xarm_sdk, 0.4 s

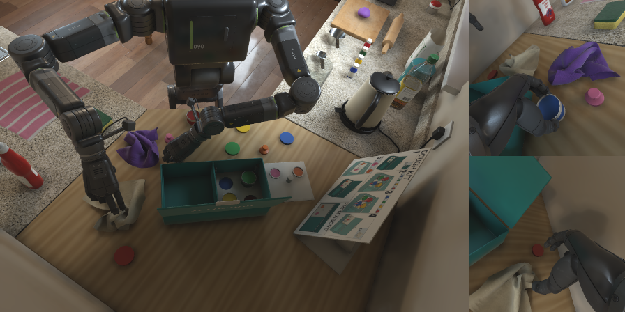R 533 -345 182, 1 1 -100, 98 18 1, 74, tips 15 2 125, 24 91 126, 6 91 125, -10 40 66, -21 39 60. L 341 -160 38, -16 -6 -99, -34 94 0, 45, tips 15 -13 125, 24 -73 125, 7 -72 125, -10 -41 58, -21 -40 53. Base. Camera 926 -199 988, -49 22 -85, 22 97 12
right.set_servo_cartesian([533.2, -345.4, 182.2, 179.5, -0.3, 100.3])
right.set_gripper_position(655)
right.move_thumb(14.9, 2.3, 124.5)
right.move_index(24.1, 91.1, 125.9)
right.move_middle(6.3, 91.4, 125.1)
right.move_ring(-9.9, 40.0, 66.1)
right.move_little(-21.5, 38.8, 59.7)
left.set_servo_cartesian([341.2, -159.9, 37.9, -179.9, -9.7, -159.8])
left.set_gripper_position(395)
left.move_thumb(15.0, -12.9, 124.5)
left.move_index(23.6, -72.8, 125.3)
left.move_middle(6.5, -72.4, 124.8)
left.move_ring(-9.6, -40.7, 58.3)
left.move_little(-21.1, -39.9, 52.6)
base.move(0.0, 0.0, 0.0)

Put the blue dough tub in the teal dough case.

right.set_servo_cartesian([533.0, -345.6, 182.3, 179.5, -0.2, 100.3])
right.set_gripper_position(658)
right.move_index(24.0, 90.5, 125.8)
right.move_middle(6.2, 90.7, 125.2)
right.move_ring(-10.0, 39.9, 65.7)
right.move_little(-21.4, 38.8, 59.6)
left.set_servo_cartesian([344.4, -156.9, 86.1, -179.9, -9.8, -159.8])
left.set_gripper_position(266)
left.move_thumb(16.1, -25.1, 123.2)
left.move_index(22.7, -65.9, 123.8)
left.move_middle(6.4, -66.7, 124.0)
left.move_ring(-10.6, -41.9, 55.9)
left.move_little(-20.9, -40.4, 51.9)
